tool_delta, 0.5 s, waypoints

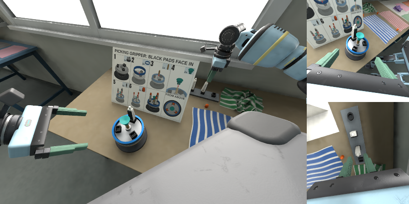R 311 346 467, 0 100 0, 38 0 93, 34. L -218 291 139, 72 62 32, 41 0 -91, 108. Base. Head -25 50. Camera 1280, 0 77 64, 100 0 0

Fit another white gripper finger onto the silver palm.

R502502548499500501497 L500500500 B500500500 E500500
